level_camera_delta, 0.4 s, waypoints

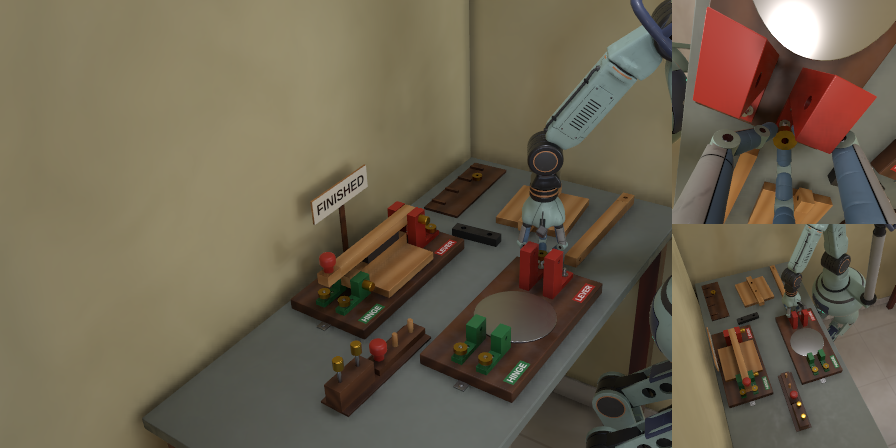R 360 1070 1545, 1 100 0, -72 1 69, 21, tips 0 -17 146, 16 10 146, -17 10 146. Base. Camera 1150, -5 52 85, 100 9 0

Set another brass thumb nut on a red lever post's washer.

R500508500500500500485t500513494i485492492m517490491 B500500500
